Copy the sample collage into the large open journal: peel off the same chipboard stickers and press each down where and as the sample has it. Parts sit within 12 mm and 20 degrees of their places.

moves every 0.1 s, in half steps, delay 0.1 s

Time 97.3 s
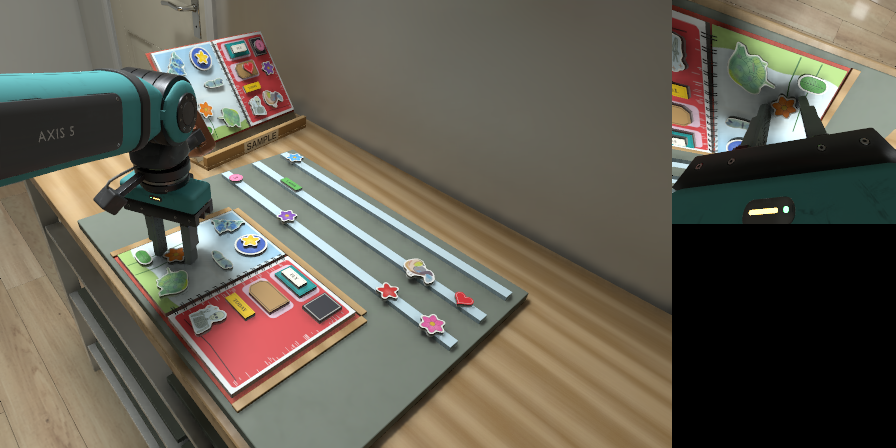C536 R450615384500600499404500529040

R502474499501500497500
R512474505507500489500
R522486510511500482460
R519496507508500485500
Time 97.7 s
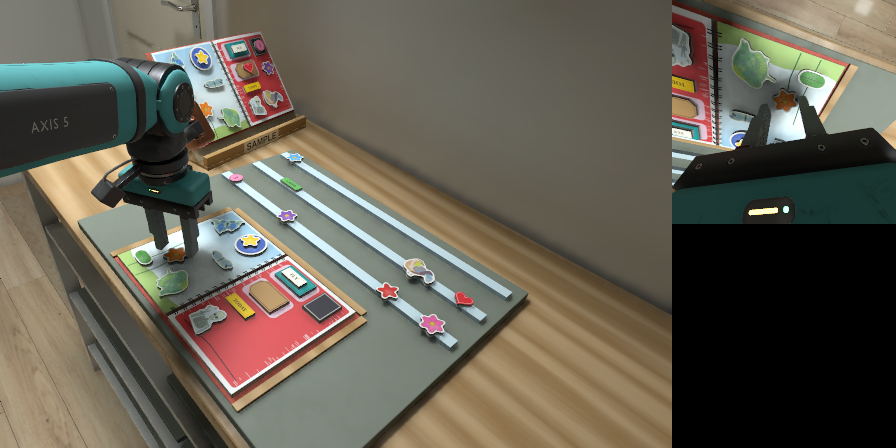C536 R451612385505600503405504529018

R511502502
R502504500502500498500
R500504498
R500502498
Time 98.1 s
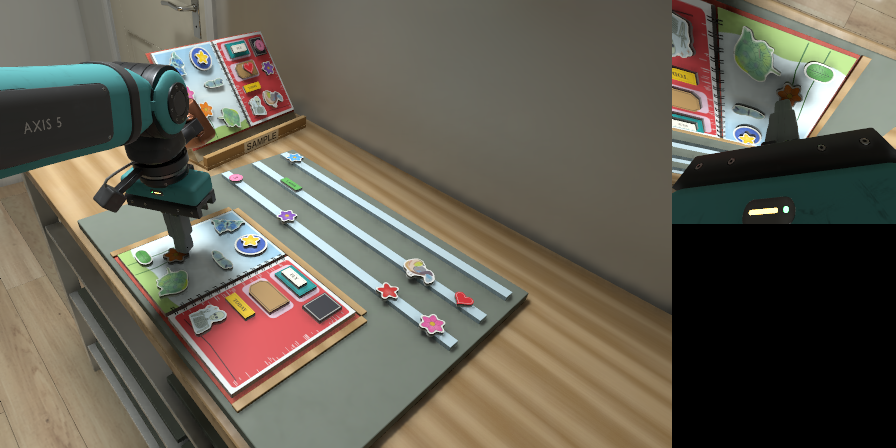C536 R453613385509600504405507530000

R500504498
R502504498
R500504498
R499504496
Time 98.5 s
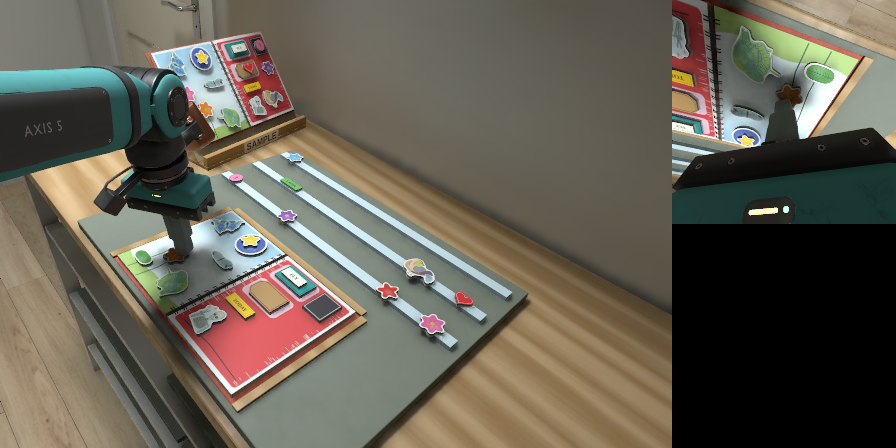C536 R453614385509600504405507530000

R499506496
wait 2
R500488498
R502472498498500502500
R504466501496500509500
R512470508491500518540
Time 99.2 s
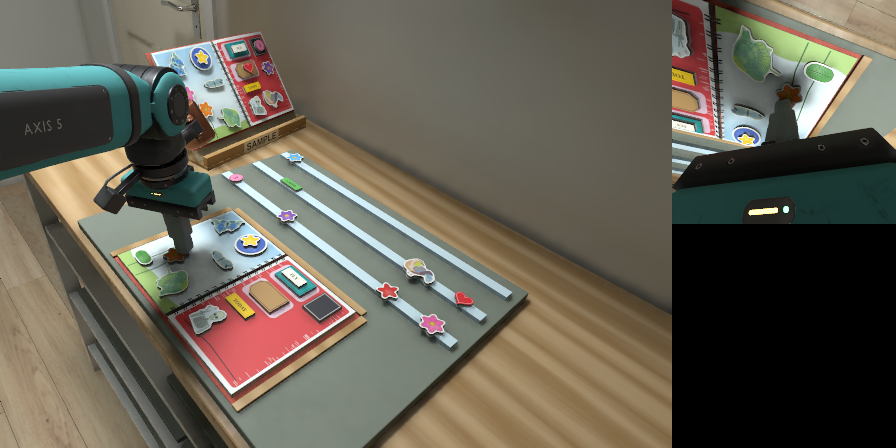C536 R453611386508600504405506530000

R532478524491500516540
R553480540496500509540
R575484555499500502523
R588490567
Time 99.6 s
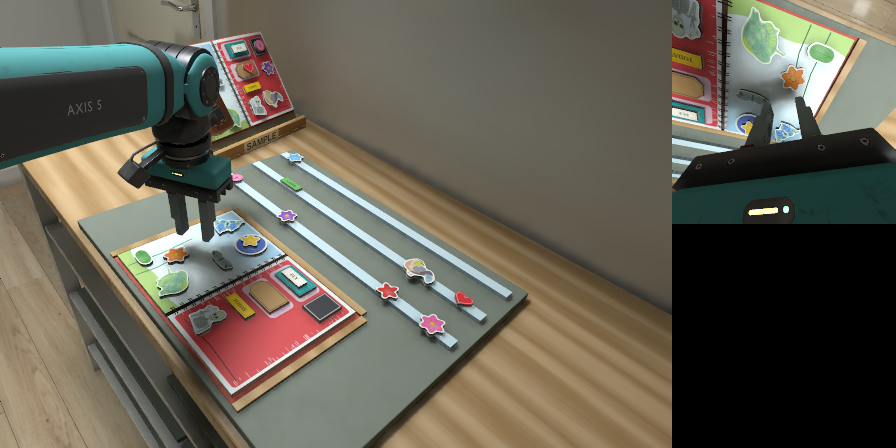C536 R458608390500600500404500529040

R597496575
R597500574
R594506569
R584514563
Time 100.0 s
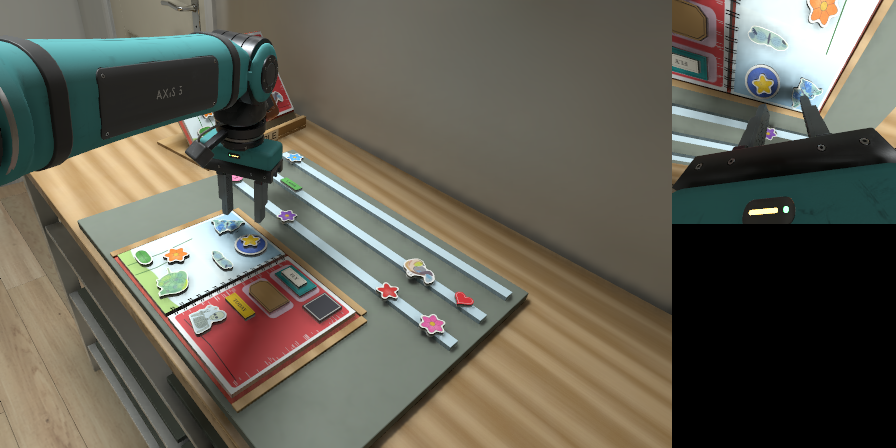C536 R477607405499600499404500529044

R566520548
R545522534
R524512515
hold
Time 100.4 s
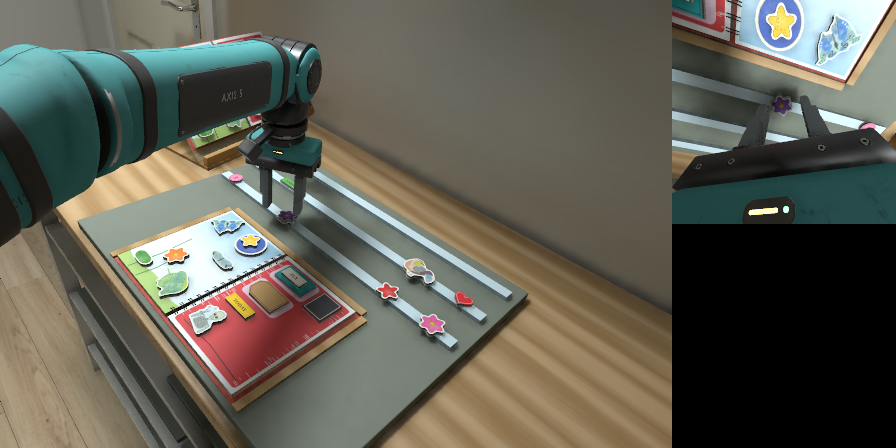C536 R488611414499600499404500529044

hold
hold
hold
R499516498
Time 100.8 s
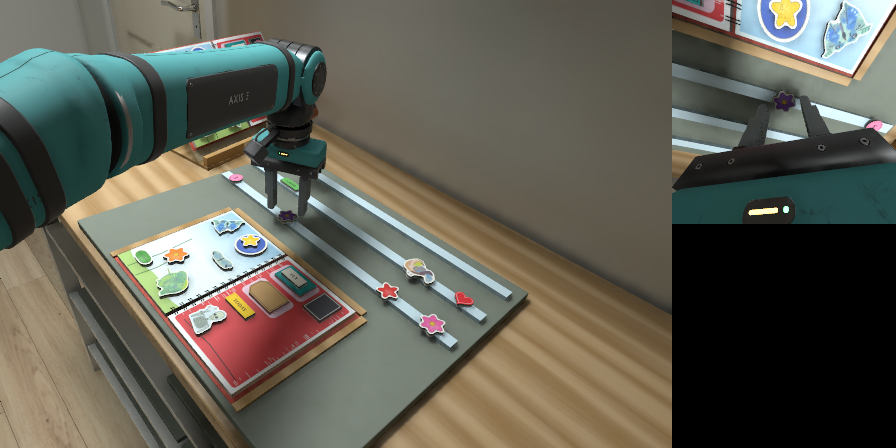C536 R489611414500600500404500529044

R499530498502500499500
R499528498
hold
hold
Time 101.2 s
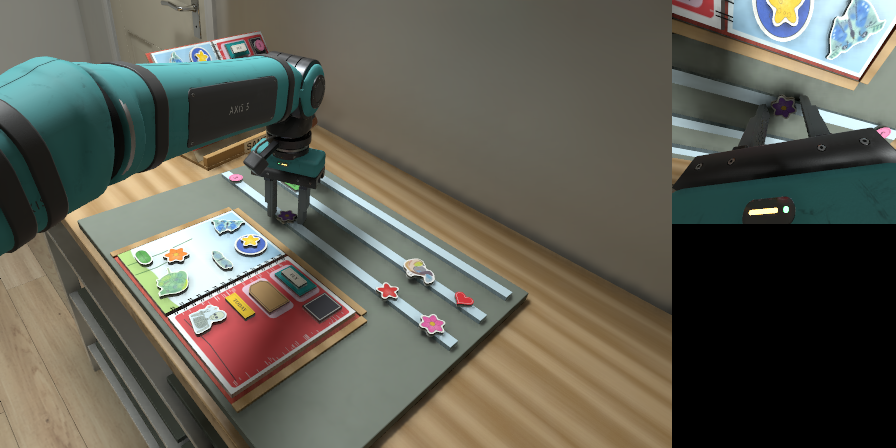C536 R489616414500600500404500529044

hold
R501498498500500500460
R501498498500500500460
R499498498500500500460
R499498498500500500490
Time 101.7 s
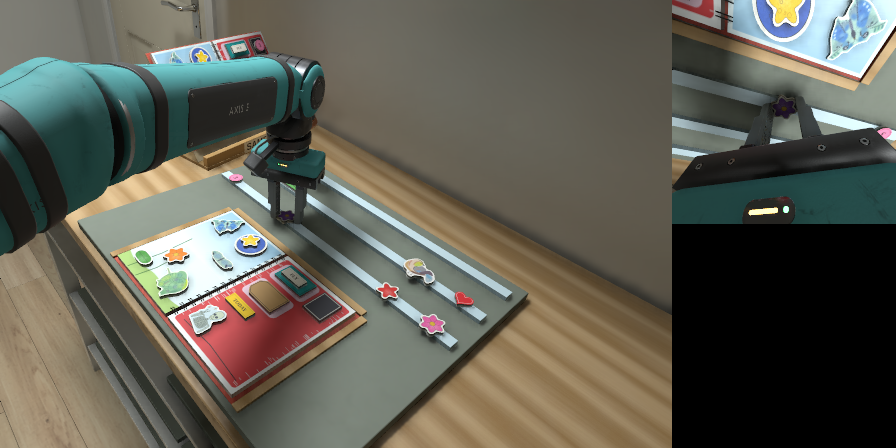C536 R489616414500600500404500529031

R499492498500500500490
R501482498500500500490
R501472491
R501462483
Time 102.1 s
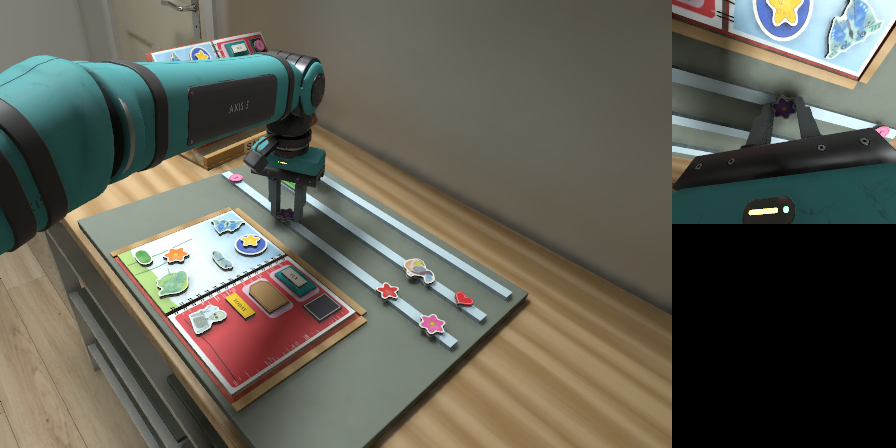C536 R489614414500600500404500529031

R503462461
R505464436
R509472407
R510482384
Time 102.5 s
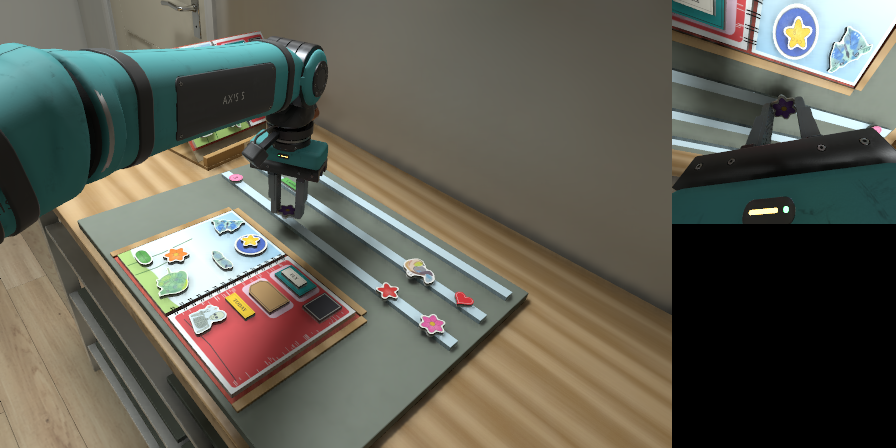C536 R489608406500600500404500529031

R513492371
R514496366
R514498364
R514498364
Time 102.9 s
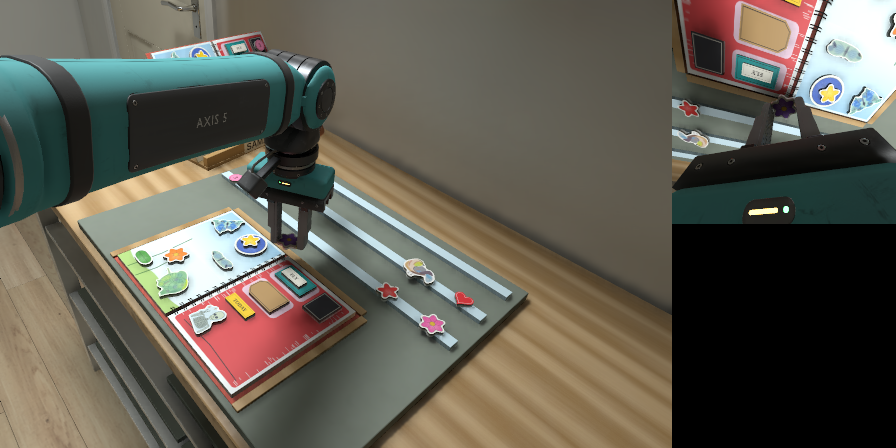C536 R492607380500600500404500529031

R515502368
R513508375
R509514395
R506518423
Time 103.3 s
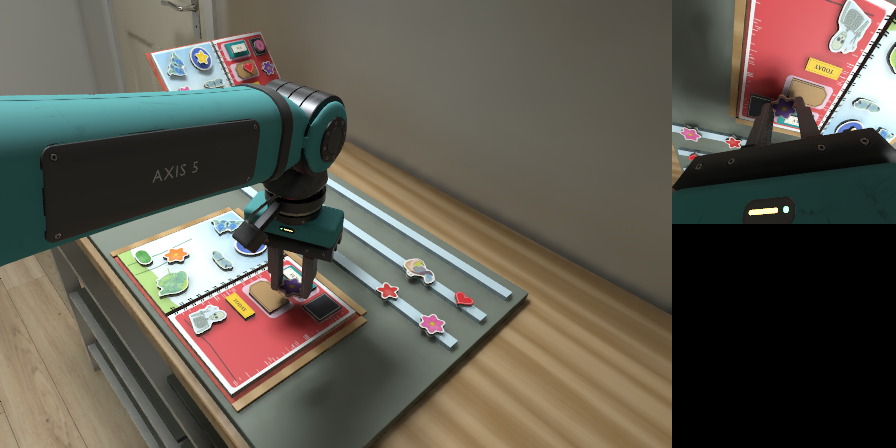C536 R494609357500600500404500529031

R505514453
hold
R500500492
R499498498
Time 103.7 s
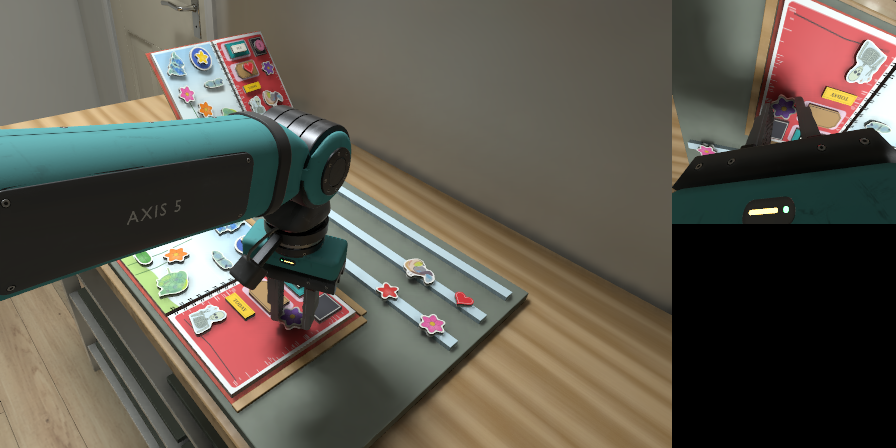C536 R495611352500600500404500529031

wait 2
R499510498
R498522499502502499500
R498522499
R499514498500502500510
